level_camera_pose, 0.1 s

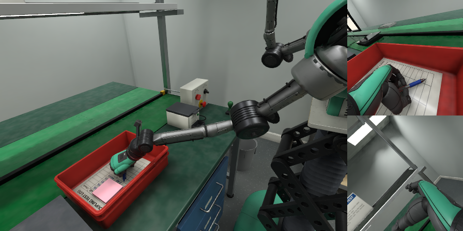R 172 -101 914, -98 6 -18, -18 -8 98, 96, tips 15 -12 123, 21 106 124, 4 106 125, -13 107 122, -28 104 102. L -238 535 542, -9 93 34, 97 1 23, 1, tips 18 -34 106, 19 -55 108, 6 -45 63, -10 -42 56, -22 -42 51. Camera 1300, -3 48 87, 100 7 0
R543475479402506482482492598096t500500500i500500500m500500500r500500500l500500500 L440634385491593534597501523001t500500500i500500500m500500500r500500500l500500500

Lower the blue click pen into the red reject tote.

L441634386491593534597501523004t500503501i500498500
